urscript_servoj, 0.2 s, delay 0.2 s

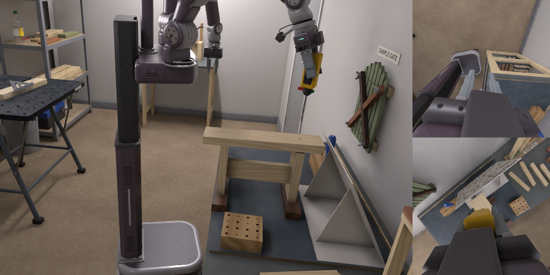R joints 42 20 15 85 1 37 0, 446 -532 1334, 29 -26 -92, -67 -75 -1, 46. L joints 30 1 55 108 1 16 39, 293 318 1131, 1 0 -100, 94 -35 1, 30. Torso joints 964. Base. Camera -73 -1535 1572, 17 90 -41, 98 -16 6
servoj([0.7301, 0.3459, 0.2642, 1.4810, 0.0098, 0.6479, -0.0071]) # right
rq_move(130) # right
servoj([0.5213, 0.0236, 0.9558, 1.8802, 0.0147, 0.2743, 0.6814]) # left
rq_move(173) # left
set_torso([0.964])
set_base([0.000, 0.000, 0.0000])

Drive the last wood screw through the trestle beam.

servoj([0.7291, 0.3623, 0.2642, 1.4657, 0.0057, 0.6373, -0.0039]) # right
rq_move(157) # right
servoj([0.5211, 0.0244, 0.9560, 1.8796, 0.0126, 0.2742, 0.6837]) # left
set_base([0.000, 0.000, 0.0002])
